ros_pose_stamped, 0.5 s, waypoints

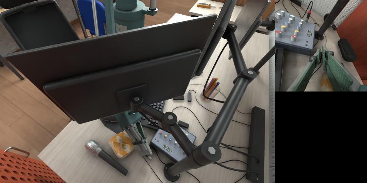R 922 690 779, 41 77 -48, 85 -13 51, 9. Camera 1073 735 1424, -52 -31 -80, -51 86 0
pose: {position: {x: 0.9225, y: 0.6902, z: 0.7788}, orientation: {x: -0.566, y: -0.648, z: -0.497, w: 0.115}}
gripper: {position: 0.0089}

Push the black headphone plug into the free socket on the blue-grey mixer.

pose: {position: {x: 0.9010, y: 0.6573, z: 0.7762}, orientation: {x: -0.642, y: -0.590, z: -0.486, w: 0.063}}
gripper: {position: 0.0079}
